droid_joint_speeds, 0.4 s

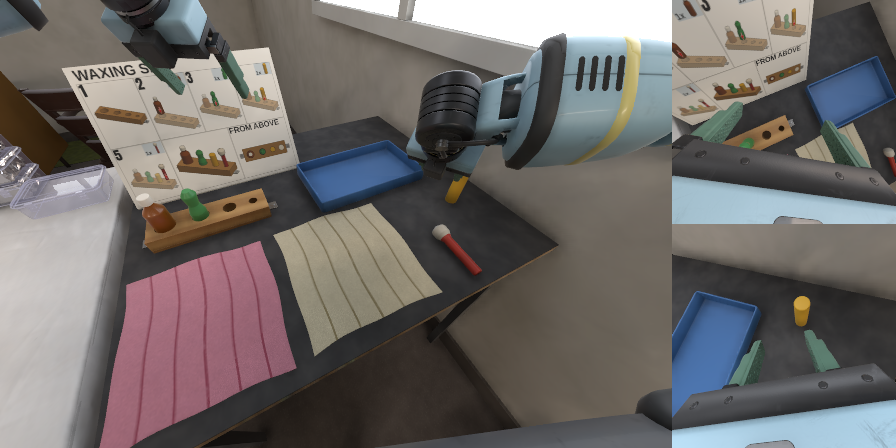R joints 147 37 -110 104 -115 91 -74, 624 -266 117, 48 -43 -76, -65 -76 2, 57. L joints 150 29 -91 74 92 -79 32, 692 163 265, 48 -13 -87, -26 -97 0, 110. Torso joints 251. Base. Camera 239 -8 399, 67 -7 -74, -10 -100 0

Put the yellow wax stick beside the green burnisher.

[-0.06, 0.01, -0.06, -0.15, -0.03, 0.20, 0.35, 0.48, 0.00, 0.00, 0.00, 0.00, 0.00, 0.00, 0.00, 0.00, 0.000, 0.000, 0.000, 0.000]
